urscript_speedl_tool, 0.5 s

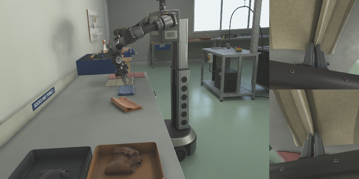R -108 474 2133, 31 95 0, -95 31 2, 4. L -109 474 1935, 31 95 -1, 95 -31 -1, 5. Base. Camera 1321, -1 27 96, 100 5 0

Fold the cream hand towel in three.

speedl(in_tool([0.001, -0.011, -0.002, -0.13, 0.00, 0.00]), a=5) # right
rq_move(196) # right
speedl(in_tool([0.000, 0.007, -0.002, 0.12, 0.01, -0.01]), a=5) # left
rq_move(197) # left
set_base([0.000, 0.000, 0.000])
